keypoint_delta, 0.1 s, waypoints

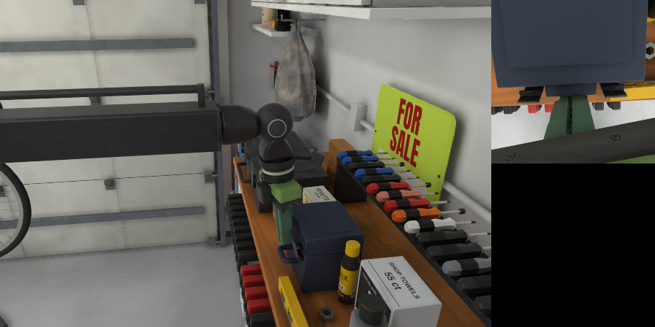R 80 466 669, 12 99 1, 31 -2 -95, 3. Camera 565, 0 40 91, 100 1 0

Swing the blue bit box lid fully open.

R486497498527495509529494500
